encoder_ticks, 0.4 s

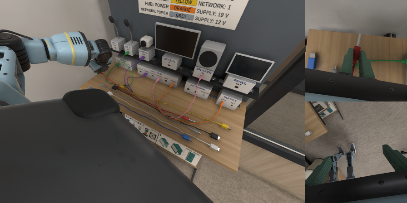R joints 153 56 -103 113 114 -97 56, 433 -276 306, 0 0 -100, 0 -100 0, 110. L joints 121 87 -113 89 55 -78 108, 391 718 64, -5 57 -82, 99 10 1, 14. Torso joints 397. Base. Head 44 50. Camera 173 54 516, 46 45 -77, 70 -71 0
3784,2687,873,3333,3345,939,2686,110,3419,3037,766,3066,2675,1157,3282,14,397,0,0,2048,2553,2617

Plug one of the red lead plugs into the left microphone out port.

3785,2687,873,3333,3345,939,2686,110,3492,3112,898,3072,2672,1070,3049,0,397,0,0,2048,2552,2617
